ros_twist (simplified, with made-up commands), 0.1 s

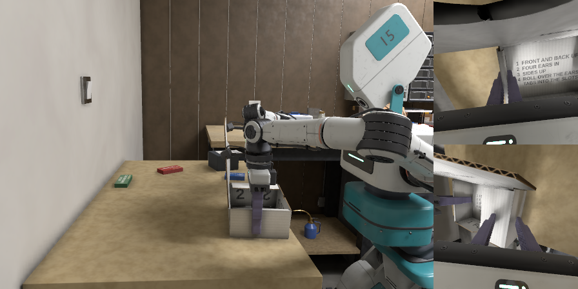R 458 -57 83, 5 53 -85, -7 -85 -53, 50. L 482 168 29, 0 0 -100, -9 -100 0, 9. Base. Camera 636 1008 404, -5 -98 -18, -100 5 2

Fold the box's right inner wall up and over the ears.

right_twist: {linear: {x: 0.000, y: 0.020, z: -0.095}, angular: {x: -0.89, y: 0.07, z: 0.01}}
right_gripper: {position: 0.050}
left_twist: {linear: {x: 0.000, y: 0.000, z: 0.000}, angular: {x: 0.00, y: 0.00, z: 0.00}}
left_gripper: {position: 0.000}
cmd_vel: {linear: {x: 0.000, y: 0.000}, angular: {z: 0.00}}
